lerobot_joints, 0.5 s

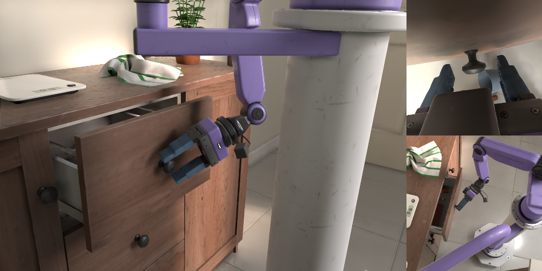R joints 43 -68 103 93 109 66 -123, 263 189 661, -20 86 -47, 37 -38 -85, 66. Camera -417 238 980, 93 -16 -34, -16 -99 2
{"j1.pos": 43.5, "j2.pos": -68.1, "j3.pos": 103.1, "j4.pos": 93.0, "j5.pos": 109.3, "j6.pos": 66.4, "j7.pos": -123.3, "grip.pos": 70}

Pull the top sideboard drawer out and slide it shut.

{"j1.pos": 42.2, "j2.pos": -68.4, "j3.pos": 103.7, "j4.pos": 91.9, "j5.pos": 110.7, "j6.pos": 66.6, "j7.pos": -122.7, "grip.pos": 28}
